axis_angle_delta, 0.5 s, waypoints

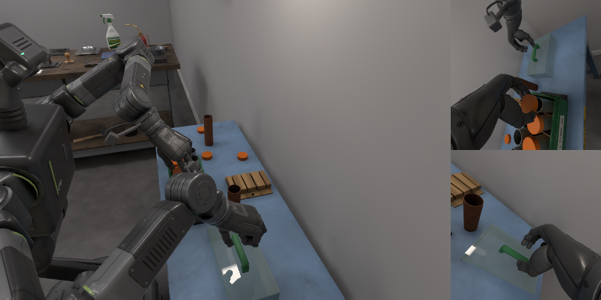R 530 -306 137, 0 0 -100, 100 3 0, 34, tips 15 22 124, 24 71 125, 6 71 125, -10 40 66, -21 39 60. L 422 -78 183, 17 14 -97, -67 74 -1, 37, tips 15 -19 124, 24 -71 125, 6 -72 125, -10 -42 56, -22 -41 51. Base. Camera 398 -667 659, 21 79 -57, 97 -26 0

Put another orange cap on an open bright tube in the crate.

right position: 0.0 0.0 0.0; gripper: 3.4; thumb: 0.0 0.0 0.0; index: 0.0 0.0 0.0; middle: 0.0 0.0 0.0; ring: 0.0 0.0 0.0; little: 0.0 0.0 0.0
left position: -0.1 0.0 -1.9; rotation: 0.96 -0.08 0.28 1.7; gripper: 2.2; thumb: 0.1 -1.1 -0.2; index: -0.1 0.6 -0.1; middle: 0.0 0.4 -0.1; ring: 0.0 0.0 0.0; little: 0.1 0.0 0.0
base: 0.0 0.0 0.0
